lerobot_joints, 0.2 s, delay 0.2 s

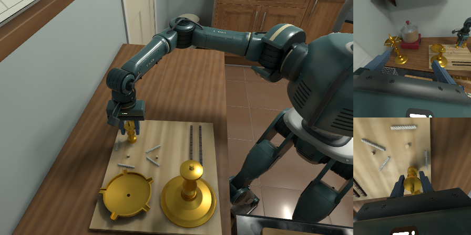R joints 98 56 -102 78 -85 86 -31, 521 -390 65, -1 -1 -100, 79 -62 0, 38. L joints 79 63 -16 131 -93 87 13, 385 218 419, 82 -44 -37, -56 -74 -37, 110. Torso joints 319. Base. Camera 740 126 667, -45 -55 -70, -79 62 1
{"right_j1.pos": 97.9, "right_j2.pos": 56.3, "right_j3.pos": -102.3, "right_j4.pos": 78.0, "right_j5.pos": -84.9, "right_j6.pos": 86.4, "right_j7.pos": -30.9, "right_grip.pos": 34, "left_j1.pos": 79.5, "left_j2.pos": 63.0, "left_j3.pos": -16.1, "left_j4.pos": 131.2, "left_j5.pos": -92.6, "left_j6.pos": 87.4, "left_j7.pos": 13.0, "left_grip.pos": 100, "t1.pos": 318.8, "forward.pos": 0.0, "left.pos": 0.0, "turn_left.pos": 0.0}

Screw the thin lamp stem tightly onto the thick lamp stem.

{"right_j1.pos": 100.0, "right_j2.pos": 56.1, "right_j3.pos": -101.2, "right_j4.pos": 78.4, "right_j5.pos": -84.4, "right_j6.pos": 89.2, "right_j7.pos": -32.1, "right_grip.pos": 0, "left_j1.pos": 79.4, "left_j2.pos": 63.1, "left_j3.pos": -16.0, "left_j4.pos": 131.3, "left_j5.pos": -92.5, "left_j6.pos": 87.3, "left_j7.pos": 13.0, "left_grip.pos": 100, "t1.pos": 318.9, "forward.pos": -0.2, "left.pos": 0.1, "turn_left.pos": 0.0}
